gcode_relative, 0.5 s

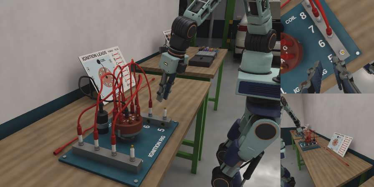R 366 388 998, 27 -8 -96, -33 -94 -2, 24. Base. Camera 98 1188 1328, 39 -85 -36, -91 -42 0

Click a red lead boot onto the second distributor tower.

G91 G1 X66.9 Y-113.1 Z-25.0 A6.7 B16.0 C-19.2 S23.9
